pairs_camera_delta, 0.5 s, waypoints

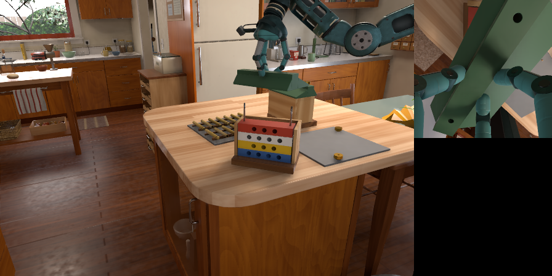R 195 -213 930, 3 93 36, 75 -26 60, 35, tips 0 -32 153, 20 11 151, -19 11 151. Base. Camera 1377, -3 -93 -37

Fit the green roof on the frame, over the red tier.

position x=+3 y=+48 z=+13 rotation rx=-0.7 ry=-23.2 rz=-9.4 grip=-15 thumb thumb_x=+0 thumb_y=+18 thumb_z=-7 index index_x=-2 index_y=-11 index_z=-3 middle middle_x=+3 middle_y=-11 middle_z=-3
